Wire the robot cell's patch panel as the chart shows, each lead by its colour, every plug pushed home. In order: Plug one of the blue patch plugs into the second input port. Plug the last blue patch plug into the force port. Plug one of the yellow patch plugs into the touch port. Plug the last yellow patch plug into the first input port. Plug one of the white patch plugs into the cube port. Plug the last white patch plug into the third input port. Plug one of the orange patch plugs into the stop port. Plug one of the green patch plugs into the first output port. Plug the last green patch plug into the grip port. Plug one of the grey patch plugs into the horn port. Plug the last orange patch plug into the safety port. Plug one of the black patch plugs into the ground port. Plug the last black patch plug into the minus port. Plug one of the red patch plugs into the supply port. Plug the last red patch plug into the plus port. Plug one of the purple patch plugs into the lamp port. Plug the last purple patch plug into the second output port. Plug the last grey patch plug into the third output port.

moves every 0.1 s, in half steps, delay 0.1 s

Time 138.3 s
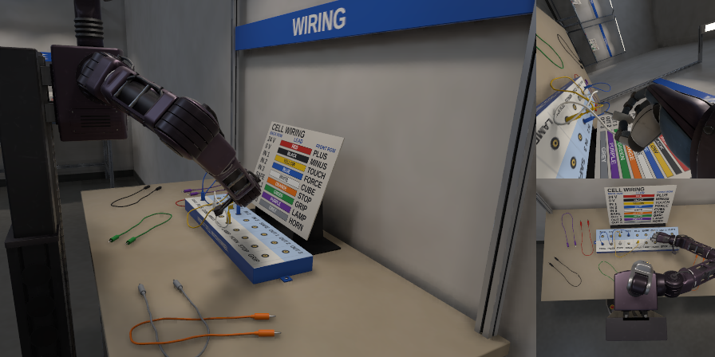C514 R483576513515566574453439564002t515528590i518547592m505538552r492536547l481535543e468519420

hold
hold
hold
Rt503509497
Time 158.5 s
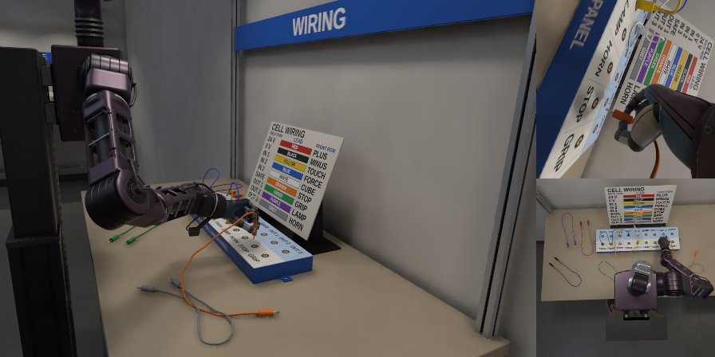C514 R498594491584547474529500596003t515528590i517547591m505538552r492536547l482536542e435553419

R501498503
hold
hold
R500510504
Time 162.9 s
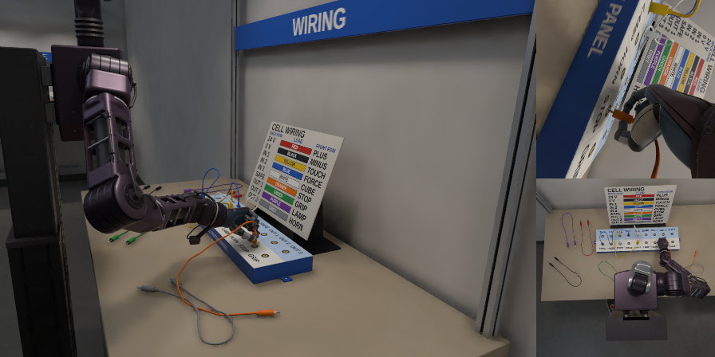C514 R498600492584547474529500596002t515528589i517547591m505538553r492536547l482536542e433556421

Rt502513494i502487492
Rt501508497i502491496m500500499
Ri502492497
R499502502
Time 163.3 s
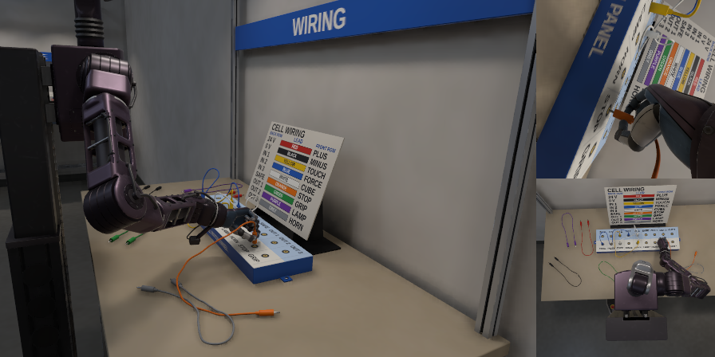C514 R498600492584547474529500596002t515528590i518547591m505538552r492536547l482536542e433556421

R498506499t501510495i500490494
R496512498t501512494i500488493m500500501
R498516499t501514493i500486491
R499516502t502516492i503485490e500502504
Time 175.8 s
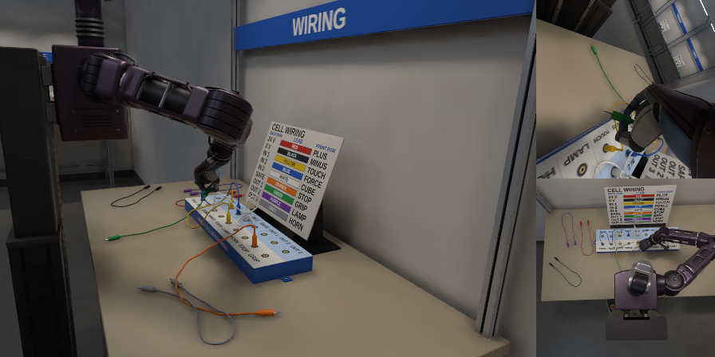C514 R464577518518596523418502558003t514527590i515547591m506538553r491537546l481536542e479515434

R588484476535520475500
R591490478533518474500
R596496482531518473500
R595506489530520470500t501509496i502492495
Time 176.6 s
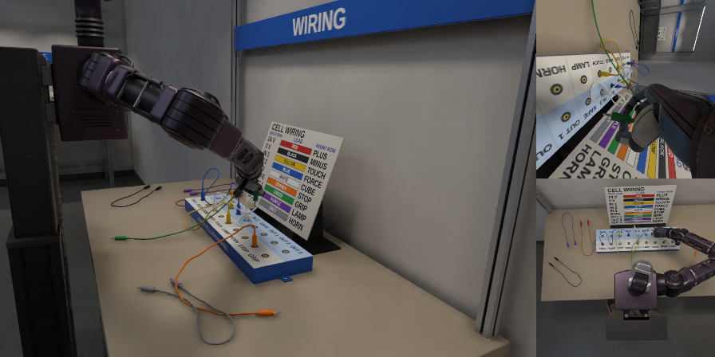C514 R499579514559567546437502578003t513528590i518547591m506538553r491537546l481536542e469518422

R529566505522526473500t503515492i501486491e480568508
R510564503519524476500t504518491i502484490e476570508
R496558503514520480500t504519490i503483489e478560509
R491542505509514487500
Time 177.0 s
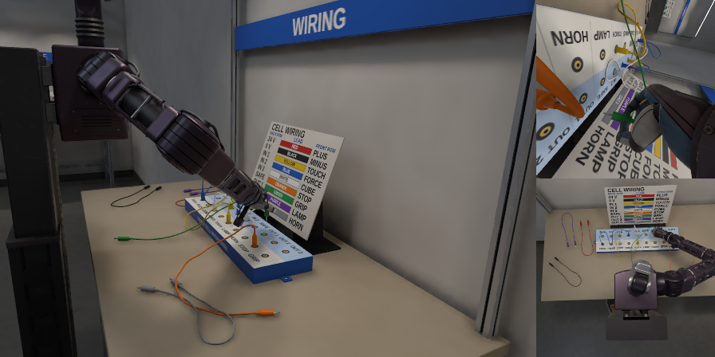C514 R504590514575550543450501587002t513528590i516547591m506538553r491537546l481536542e466529423

R491524505505508494500t504517491i503485490
Rt503512494i502489494
Rt503508496i501492496
hold
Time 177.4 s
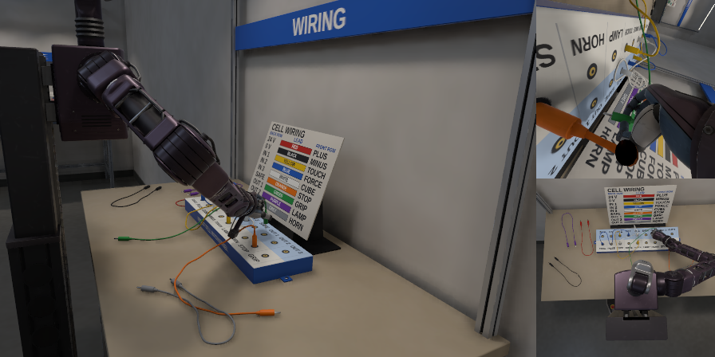C514 R503593514578547542453500588003t513528590i516547591m506538553r491537546l481536542e465532424

hold
hold
hold
R498498504
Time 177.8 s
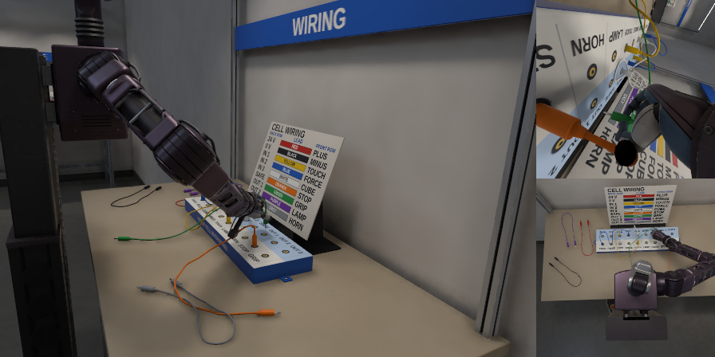C514 R503593514578547542453500588003t514527590i515547591m506538553r491537546l481536542e465532424

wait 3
R494512508
R489524513
R490522511
hold
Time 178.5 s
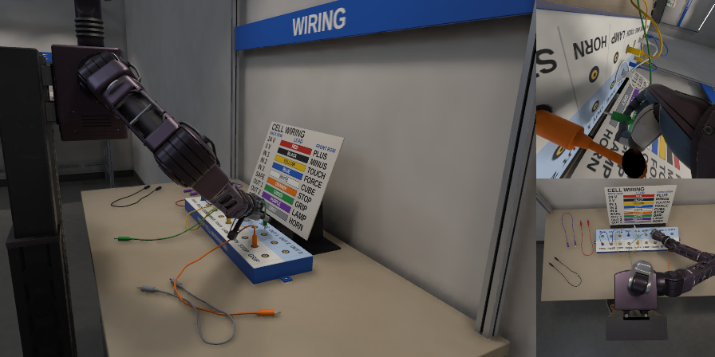C514 R502596516578547542453500588003t514527590i515547591m506538553r491537546l481536542e465535426

R497502501
hold
hold
hold
R497504501
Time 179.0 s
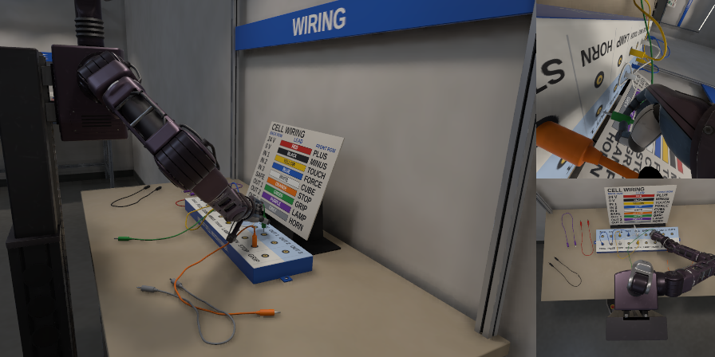C514 R502597516578547542453500588003t514527590i515547591m506538553r491537546l481536542e465535426

R498508499t501509497
R498510499
R499508502
R498508504
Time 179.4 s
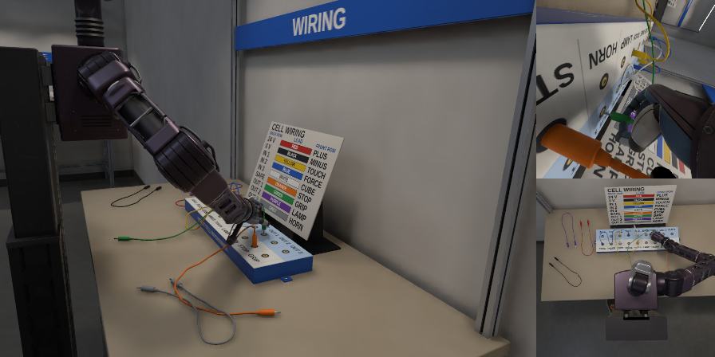C514 R502598515578547542453500588003t513527590i515547591m506538553r491537546l481536542e464536426

R499506502
R497506501
hold
R497504501
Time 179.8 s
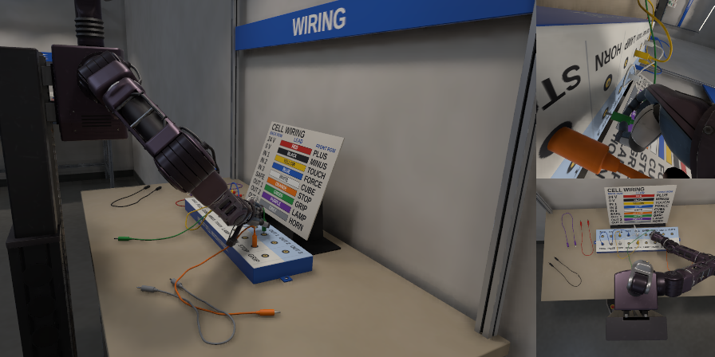C514 R502599515578547542453500588003t513527590i515547591m506538553r491537546l481536542e464537427

Rt501511495i502490494
R499502502t502513493i503488492
Rt503515493i503486491
Rt503516492i503485490
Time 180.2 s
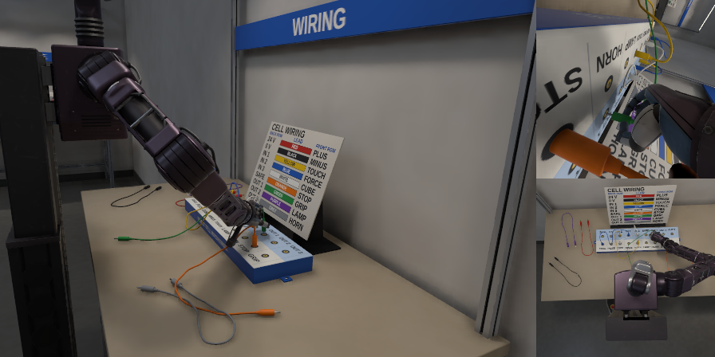C514 R502600515578547542453500588003t513528590i516547591m506538553r491537546l481536542e464537427

Rt503518490i504484488
Rt503519490i504483488
hold
hold
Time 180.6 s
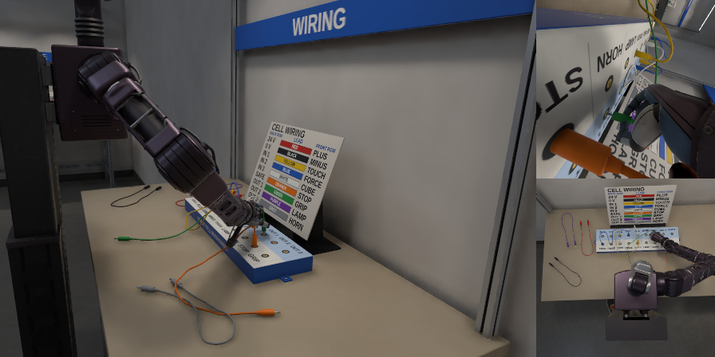C514 R502600515578547542453500588002t512528590i516547591m506538553r491537546l481536542e464537427

R501502498
R502506496
R504510497
R503514499
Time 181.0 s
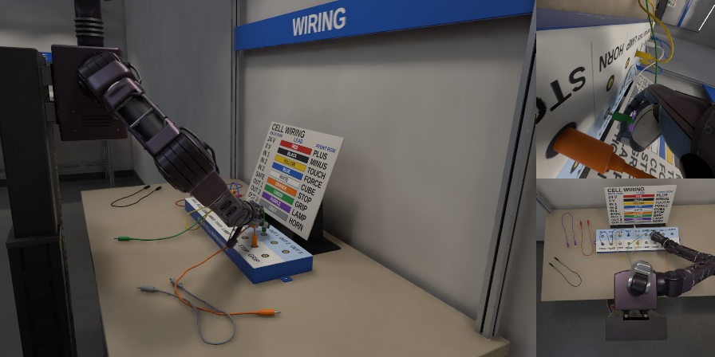C514 R502600515578547542453499588002t512529590i516547591m506538553r491537546l481536542e464537427

R502516501
R500520500
R500524500
R501526498
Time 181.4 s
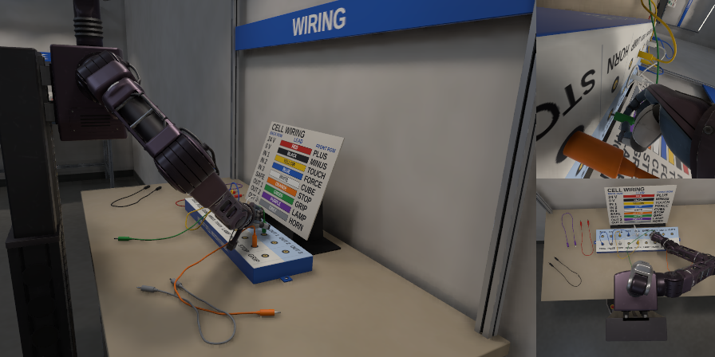C514 R502602515578546542453499588001t509529589i516547591m506538553r491537546l481536542e465538428

hold
hold
hold
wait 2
R499504502
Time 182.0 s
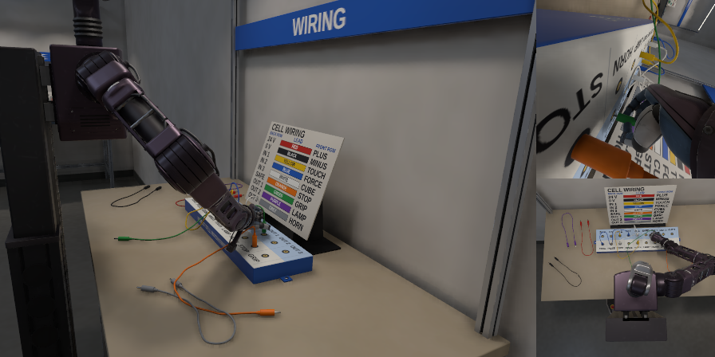C514 R502602515578546542453499588001t507529589i515547591m506538553r491537546l481536542e465538428

R498492504t507513494i503486492
R498490504t502505498i501495497
Rt499499500i500501500
Rt498498499i500503500
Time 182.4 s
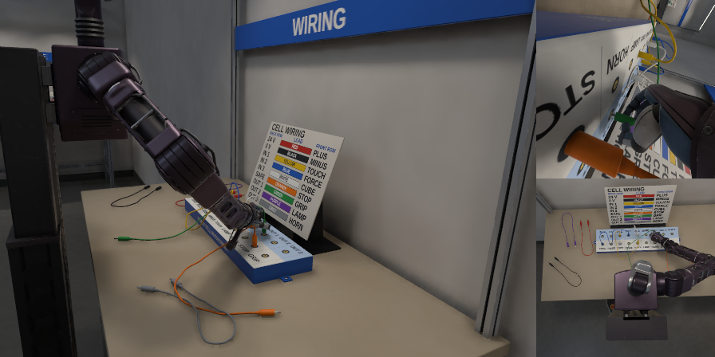C514 R502601515578548542453500588003t509527590i515548592m506538553r491537546l481536542e464537427

Rt498496499i499505500
Rt501493501i499508500m500499504r500498503l500499503
Rt505493502m500500505r500497504l501498504
Rt506497501m500500505r500499504l501497504
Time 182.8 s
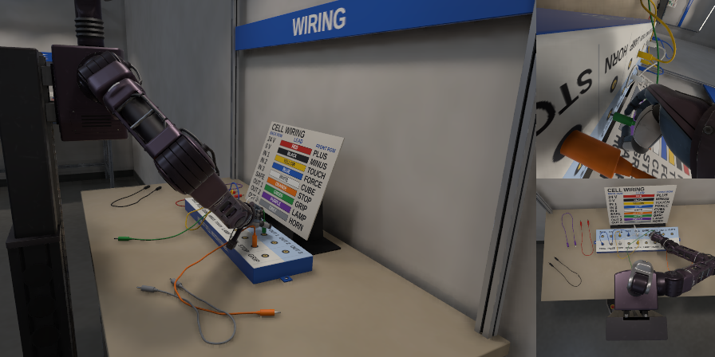C514 R502601515578547542453500588013t509521590i514555592m506537556r491535549l482535545e464537427

Rt505501500i500501500m500500505r500499503l500499503
R499498502t502503500m500499504l500500503
R500496500t501502500m500499504r500500502
Rr500500502
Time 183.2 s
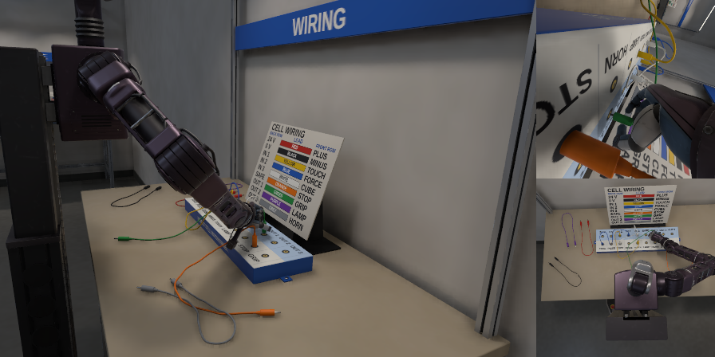C514 R502601515578547542453500588012t514522591i514557592m506537561r491534552l482533548e464537427

R498496499l500500501
Rr500500502
hold
Rr500500502
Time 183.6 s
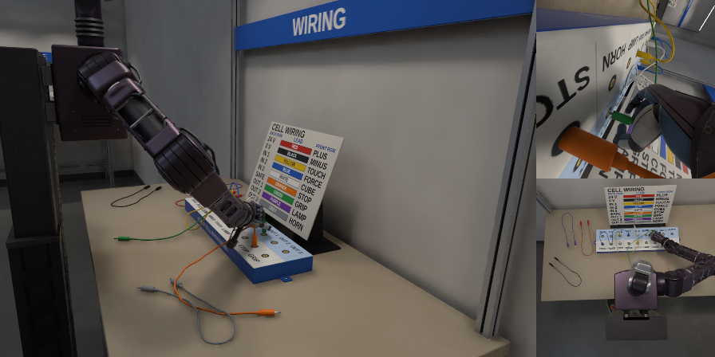C514 R502600515578547542453500588012t514522590i514557592m506537562r491534555l481533549e464537427

Rl501500501
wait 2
R500496500
R501496498t501505500i501495500
R501496498
Ri500495500
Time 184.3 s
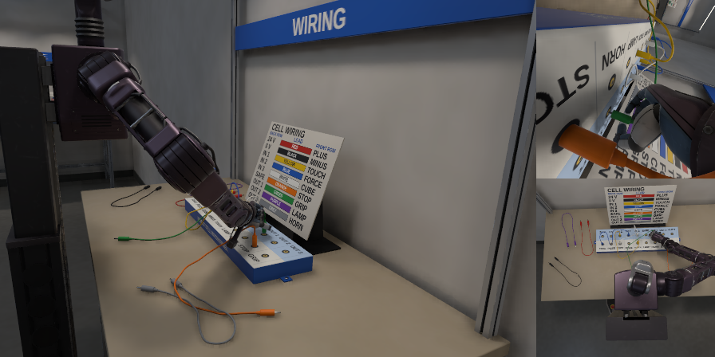C514 R503600514578547542453500588009t514524591i515554592m506537562r492534556l482533550e464536426

R499498502t500502500i500495500
Ri500495500
Rt500499500i500500499
Rt500504497i501494496m500500499r500500499l500500499
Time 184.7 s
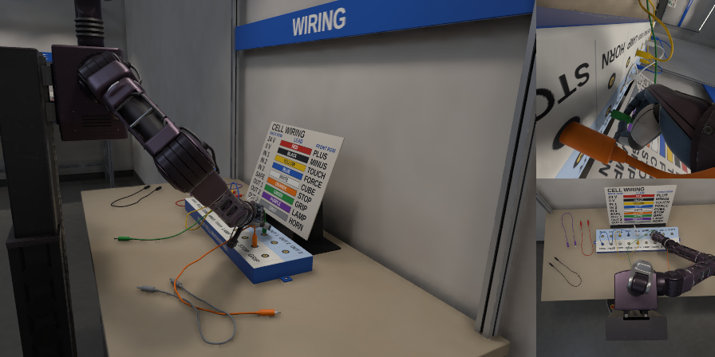C514 R503600514578547542453500588004t515527591i515550592m506537562r492534556l482533550e464536426

Rt501512493i502488492m500500497r500500497l500500498
Rt502518489i504482488
R499504502i502483489m500500497l501500498
R499510497i498483489m500500497r500500498l501500498
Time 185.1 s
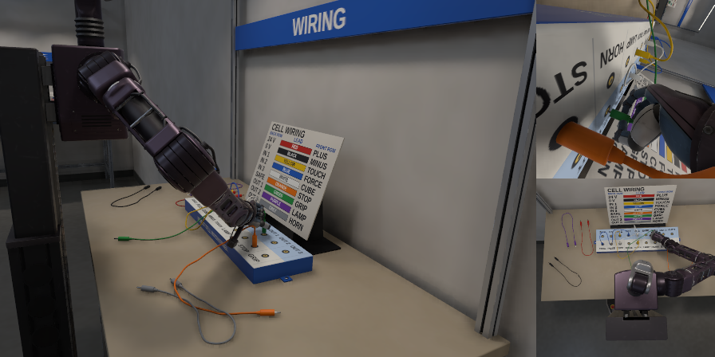C514 R503600515578547542453500588002t515529589i519548591m506537559r492534553l482533548e464537427

R498512499t503517491i502482489r500500498
R497514501m500500497r500500498l500500498
R499516502r500500498l500500498
R499518502
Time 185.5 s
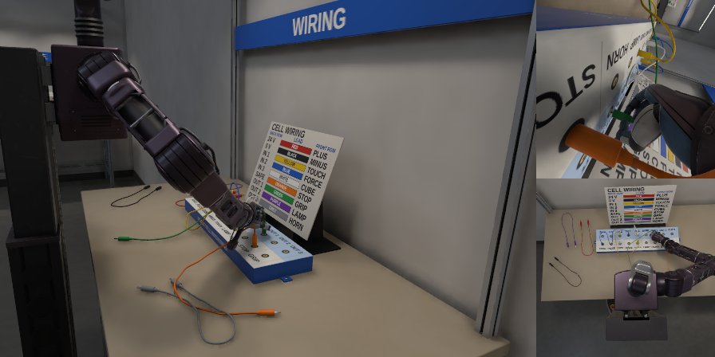C514 R503601514578546542453500588001t513529589i515548591m506537556r492534551l482533546e464537427

R502520501t504517491i504482488m500500498r500500498l500500498
R502518501
R500516500
Rm500501499r500501499l500501499
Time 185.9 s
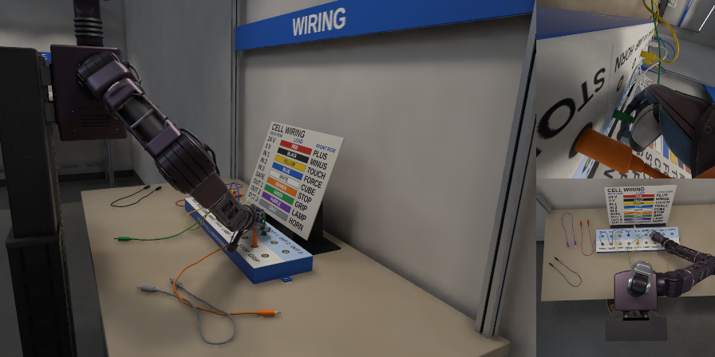C514 R503602514578546542453499588000t512530589i515548591m506537554r492534549l482534544e465538428

hold
hold
hold
R499504502r500501499l500501499
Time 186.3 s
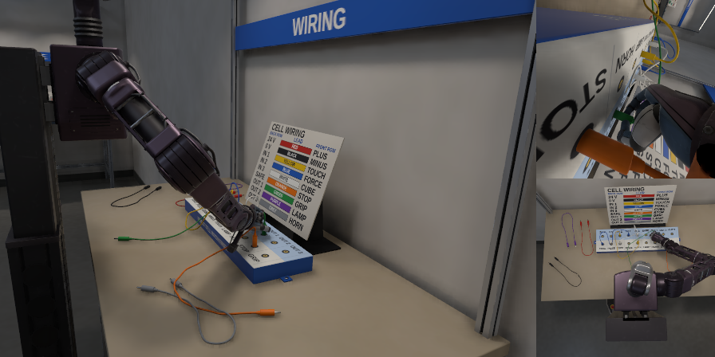C514 R503602514578546542453499588001t512530589i515548591m506538553r492535548l482534543e465538428

R497494501
R497492501
R499494502
R499496502t502512494i502488492m500499502r500500501l500500501
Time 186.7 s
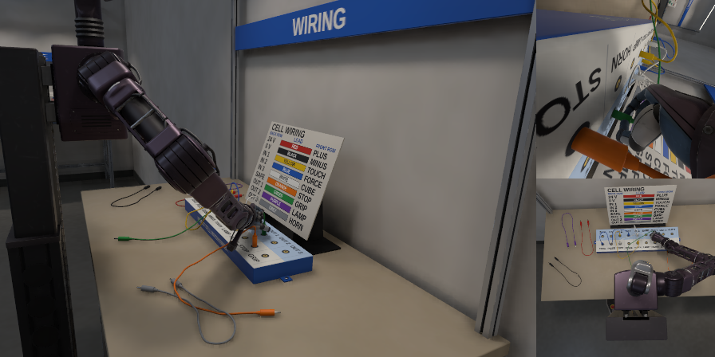C514 R503602514578547541453500588001t514529589i515548591m506538553r492535547l482535542e464537427

R496496500t501501499i501499498m500500505r500499503l501498505
R485488495t500493502i499508500m500498507r500498507
R471476486t500492501i498509500m500499507r500499506l501498505
R460454482t499492501i498509500m500500505l500499503
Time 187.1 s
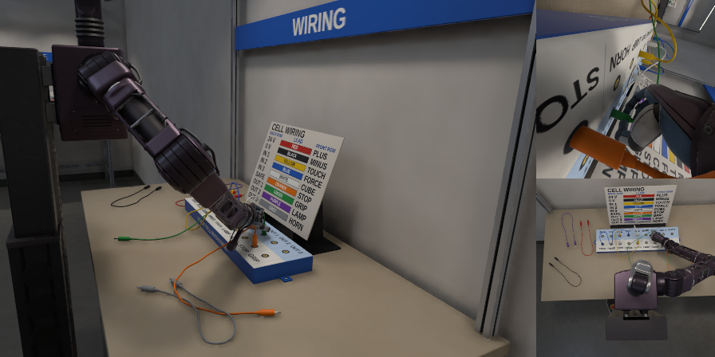C514 R502600514578547542453500588006t515526590i516552591m506536559r492534552l482533547e463536425

R460438482t499497500i498504500r500500502
R462424486i499500500l500500502
R469424487t500501500l500500501
R478448494
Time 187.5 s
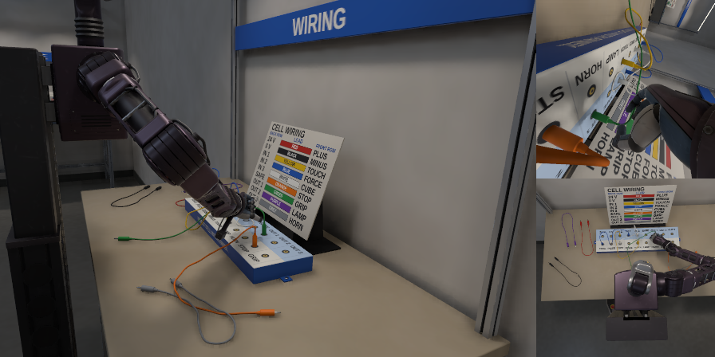C514 R494589510578547541453500588014t514521591i514558591m506537562r492534555l482533550e461527417

hold
hold
hold
hold
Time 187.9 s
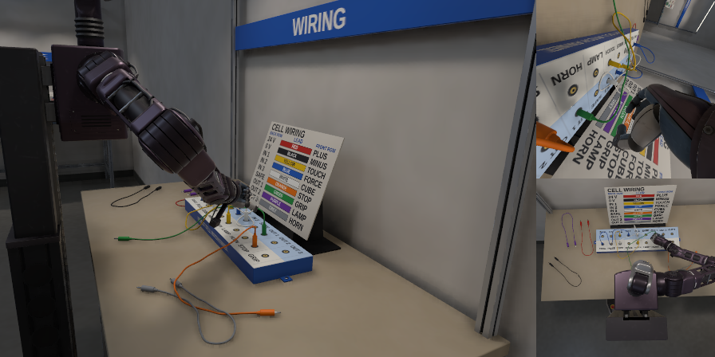C514 R493584509578547542453500588013t514522591i514557591m506537562r492534555l482533550e461525416

hold
B496500500
R499498502 B486500500
B472499500
B458498500
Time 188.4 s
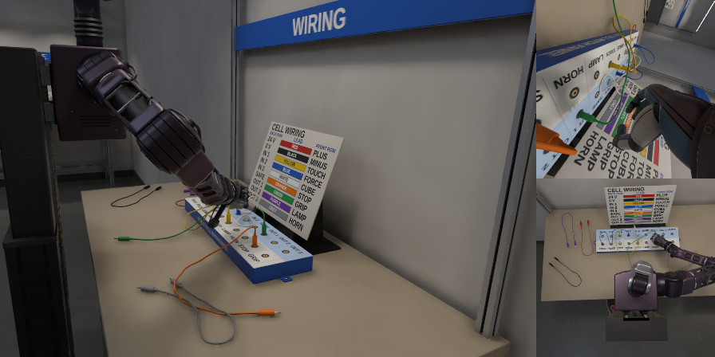C514 R489585507578547542453500588013t514522591i514557591m506537562r492534555l482533550e456525414

B447498500
B441498500
B440498500
B446498500
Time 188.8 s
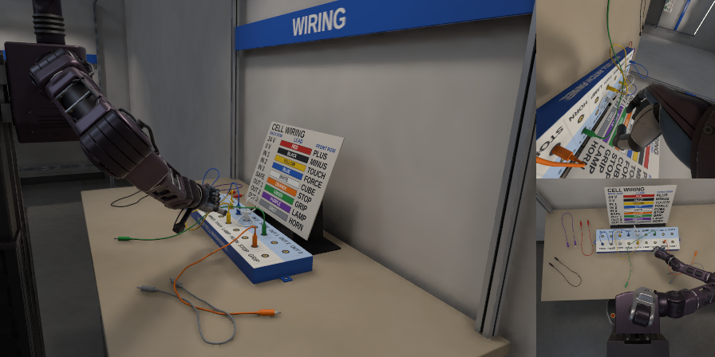C514 R468584495578547542453500588013t514522591i514557591m506537562r492534555l482533550e437525403

B454499500
B467499500
B482499500
hold
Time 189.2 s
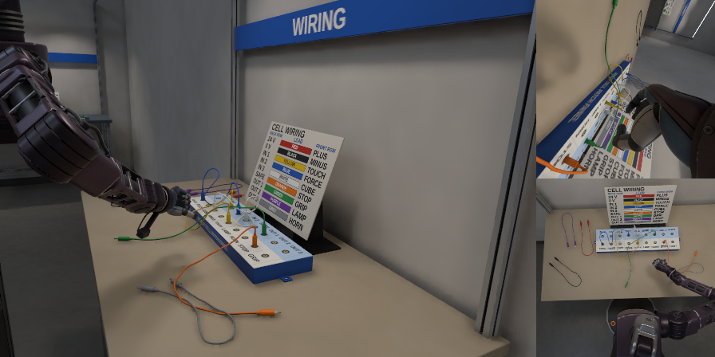C514 R454584488578547542453500588013t514522591i514557591m506537562r492534555l482533550e424525396

hold
hold
hold
hold
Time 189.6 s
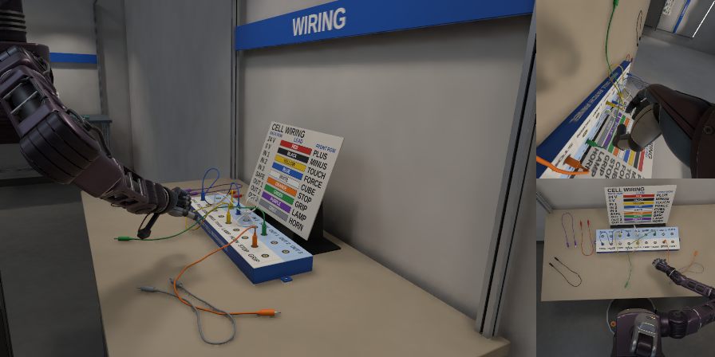C514 R456584488578547542453500588013t514522591i514557591m506537562r492534555l482533550e424525396

hold
hold
hold
R491500509498508508500
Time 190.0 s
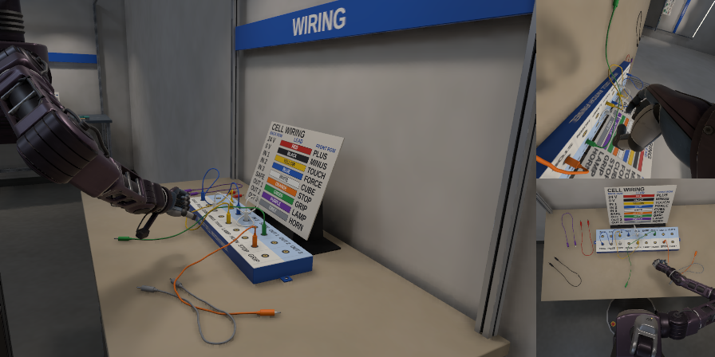C514 R456584488578547542453500588013t514522591i514557591m506537562r492534555l482533550e424525395

R480504517497516519500
R467512531492522530500
R459520542489522535500
R449524553485522539500
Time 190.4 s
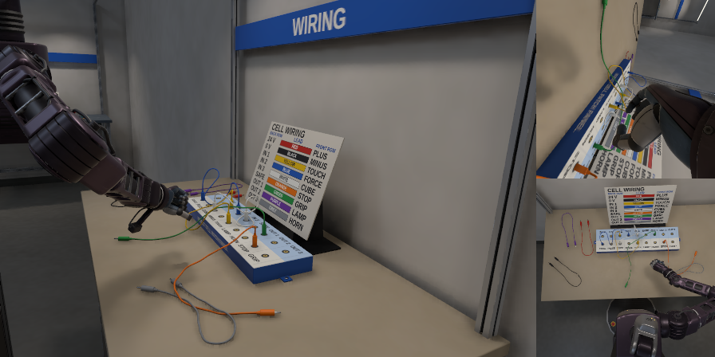C514 R451586493574560531464496593013t514522591i514557591m506537562r492534555l482533550e428526400

R443526557482520545500
R439520555481518548500
R441514551481516553500
R442506545480516555500e545492571
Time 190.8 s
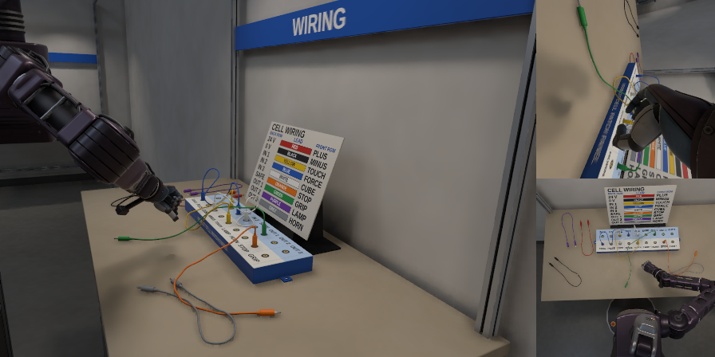C514 R439591502554583514477499597013t514522591i514557591m506537562r492534555l482533550e437529414

R445500540482514556500e542482568
R447492534483512556500
R448488532485512557500
R450484529487510558500
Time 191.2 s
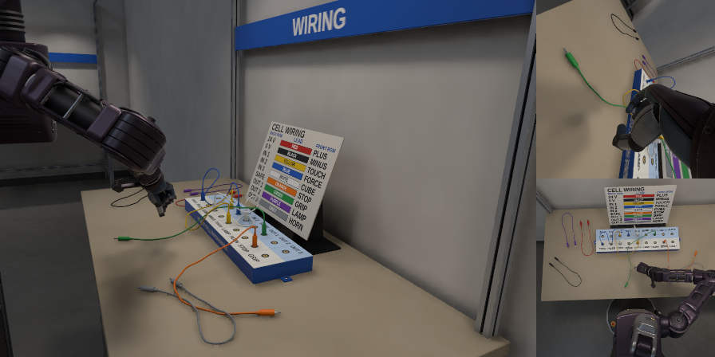C514 R428591508522598501485503599013t514522591i514557591m506537562r492534555l482533550e444526425

R448484528489510559500
R449488526491508560500
R448498524493508559500
R451520523497506556500
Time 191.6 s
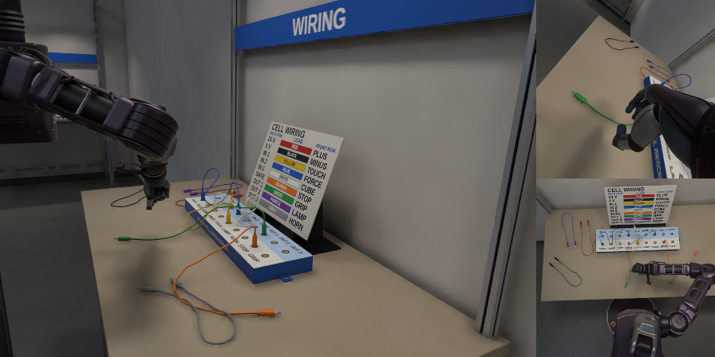C514 R418589513484598494489504599013t514522591i514557591m506537562r492534555l482533550e447523433

R456540521499508551500
R466560519501508543500
R473570514501508534500
R481568511504506524500
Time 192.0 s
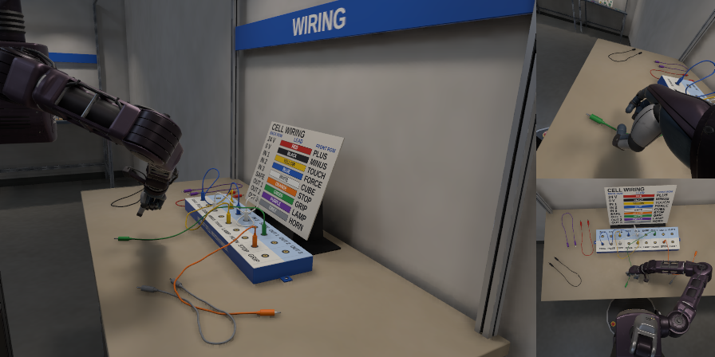C514 R410599516456589495493502600013t514522591i514557591m506537562r492534555l482533550e446529438

R486558506503504517500
R491534505
R495516502500502504500
hold
